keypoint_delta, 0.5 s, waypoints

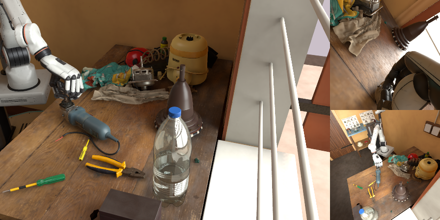R -377 688 1054, -3 96 -27, 100 1 -6, 0, tips 25 56 155, 27 77 157, 9 61 101, -14 57 90, -30 56 81. Base. Camera 1511, 2 56 83, 100 -3 0

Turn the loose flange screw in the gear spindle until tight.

R509498500483500505481500495t501506497i501496498m500500492r500501492l500502494 B500500500
